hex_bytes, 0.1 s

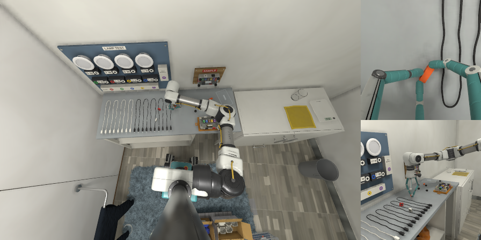R -40 1009 481, 4 100 0, -85 3 53, 21, tips 0 -1 197, 23 10 199, -22 10 199. Base. Camera 1042, 0 94 34, 100 0 0

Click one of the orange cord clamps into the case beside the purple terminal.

8227447F291476C737F73800800800800800800800800800800800800
